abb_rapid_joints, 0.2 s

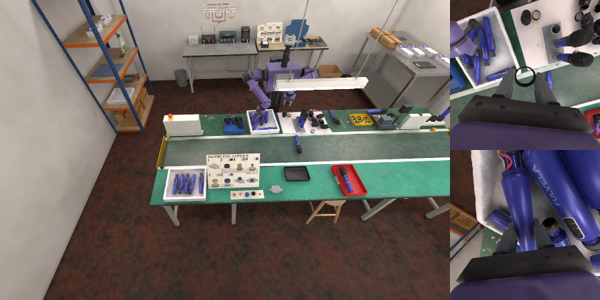R joints 127 35 22 132 -69 -75 148, 319 -292 51, -13 -41 -90, 73 57 -37, 36. L joints 120 -5 71 57 -3 -126 72, 486 -54 325, -19 11 -98, 50 87 0, 42. Torso joints 723. Base. Camera 1938 -713 1481, -63 3 -77, 7 100 -2
T_ROB_R: MoveAbsJ [126.9,35.1,22.0,131.7,-68.9,-75.5,148.0], vmax, fine, tool0;
T_ROB_R: g_MoveTo 35.8;
T_ROB_L: MoveAbsJ [119.9,-5.3,70.7,57.0,-3.2,-125.8,71.9], vmax, fine, tool0;
T_ROB_L: g_MoveTo 41.9;
Set_torso [723.4];
Set_base [0.0,0.0,0.0];

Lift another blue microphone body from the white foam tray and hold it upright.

T_ROB_R: MoveAbsJ [132.9,36.1,23.3,133.5,-62.4,-79.2,146.0], vmax, fine, tool0;
T_ROB_R: g_MoveTo 25.7;
T_ROB_L: MoveAbsJ [119.2,-6.1,70.5,55.8,-4.4,-124.9,71.0], vmax, fine, tool0;
T_ROB_L: g_MoveTo 32.1;
